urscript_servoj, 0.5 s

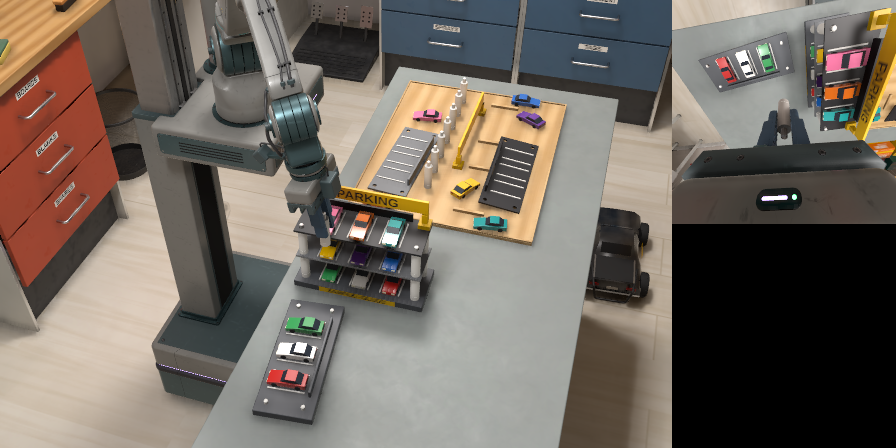R joints 57 30 3 91 8 54 -55, 410 -443 1084, 17 0 -98, 7 100 1, 17. Torso joints 589. Base. Camera 801 -1412 2041, -26 69 -67, 95 32 -4
servoj([0.9960, 0.5196, 0.0534, 1.5898, 0.1419, 0.9349, -0.9635])
rq_move(216)
set_torso([0.589])
set_base([0.000, 0.000, 0.0000])

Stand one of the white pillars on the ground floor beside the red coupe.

servoj([1.1190, 0.8355, 0.0248, 1.2099, 0.1536, 1.0081, -1.0570])
rq_move(255)
